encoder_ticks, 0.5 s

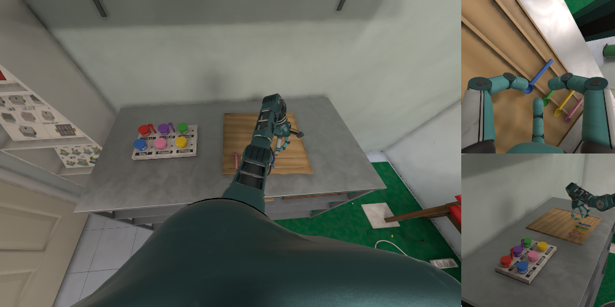R joints 31 51 51 -35 -100 -144, 458 -310 60, -44 18 -88, -8 97 24, 36, tips 0 -27 136, 23 13 137, -22 13 136. Torso joints 625. Base. Camera 98 -14 689, 53 -11 -84, -21 -98 0
2400,2633,2631,1651,908,407,36,0,-27,136,23,13,137,-22,13,136,625,0,0,2048

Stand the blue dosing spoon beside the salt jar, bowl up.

2392,2630,2572,1655,956,451,36,0,-26,136,23,14,137,-22,13,136,625,0,0,2048
